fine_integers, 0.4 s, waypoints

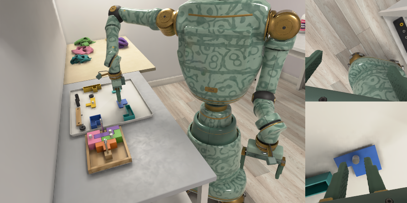R 263 -467 811, 0 0 -100, -77 -64 0, 28. L 401 254 710, 0 0 -100, 0 -100 0, 110. Base. Camera 1073 196 1373, -75 -42 -51, -45 89 -7
26320,-46747,81087,28384,-13361,5,2815,40130,25395,70956,-31415,4,13,11000,0,0,0

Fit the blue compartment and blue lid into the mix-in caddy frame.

26317,-46718,78966,28388,-13363,16,2815,40126,25395,70956,-31416,4,8,11000,7,-9,0
